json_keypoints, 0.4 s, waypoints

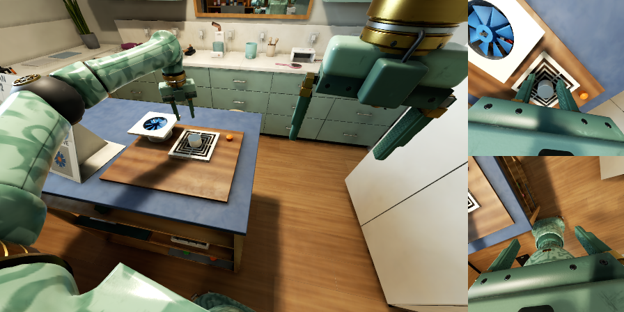R 411 -52 1108, 0 0 -100, 0 -100 0, 110. L 608 383 938, 0 -1 -100, 63 -78 1, 43. Base. Camera 190 29 1262, 64 24 -73, 35 -94 0
{"right": {"points": [411.0, -52.3, 1227.9, 410.8, 12.6, 1107.9, 410.8, -117.4, 1108.0]}, "left": {"points": [608.3, 384.8, 1057.6, 628.3, 358.9, 937.8, 588.3, 408.1, 937.3]}, "base": [0.0, 0.0, 0.000]}

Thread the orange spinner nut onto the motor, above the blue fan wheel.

{"right": {"points": [411.0, -52.6, 1227.9, 410.8, 12.4, 1107.9, 410.9, -117.6, 1108.0]}, "left": {"points": [646.2, 238.0, 1041.8, 670.2, 216.1, 922.0, 622.0, 257.3, 921.6]}, "base": [0.0, -0.1, 0.000]}
